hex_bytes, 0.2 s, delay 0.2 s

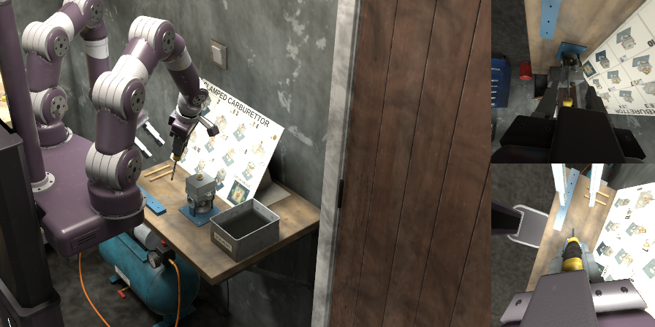R -186 1013 1624, -23 94 26, 36 -16 92, 30. L -275 1066 1697, 67 69 -28, 57 -23 79, 50. Base. Camera 1255, 0 55 83, 100 0 0

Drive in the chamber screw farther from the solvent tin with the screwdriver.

7E688B7AD8DF788493FEB80080080080080080076D800800800
